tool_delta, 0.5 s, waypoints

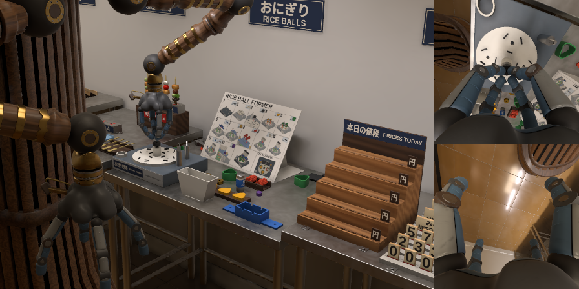R -261 643 1114, 0 100 0, 92 0 39, 195, tips 0 -110 179, 109 0 179, 0 109 179, -109 0 179. L -238 725 2220, 0 100 0, -32 0 95, 14, tips 0 17 179, 17 0 179, 0 -17 179, -17 0 179. Base. Camera 883, 0 33 95, 100 -1 0

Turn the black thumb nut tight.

R500500500500500500500t500500500m500500500r500500500 L500500503500500500501t500500500i500500500m500500500r500500500 B500500500
